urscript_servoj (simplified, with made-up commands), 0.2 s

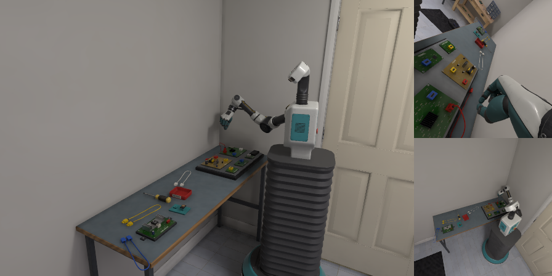R joints 47 37 79 70 -106 -69, 547 -390 238, 20 -3 -98, 26 97 3, 0, tips 15 38 122, 17 53 123, 6 44 74, -10 41 65, -21 39 59. Torso joints 375. Base. Camera -52 1759 888, 31 -90 -31, -94 -33 1
servoj([0.8159, 0.6499, 1.3789, 1.2247, -1.8447, -1.2127])
rq_move(255)
set_thumb([0.015, 0.038, 0.122])
set_index([0.017, 0.053, 0.123])
set_middle([0.006, 0.044, 0.074])
set_ring([-0.010, 0.041, 0.065])
set_little([-0.021, 0.039, 0.059])
set_torso([0.375])
set_base([0.000, 0.000, 0.0000])

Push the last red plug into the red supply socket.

servoj([0.8147, 0.6495, 1.3781, 1.2249, -1.8443, -1.2140])
set_thumb([0.016, 0.047, 0.119])
set_index([0.018, 0.045, 0.120])
set_middle([0.006, 0.044, 0.072])
set_ring([-0.010, 0.041, 0.063])
set_little([-0.021, 0.039, 0.058])
set_base([0.000, 0.000, -0.0001])
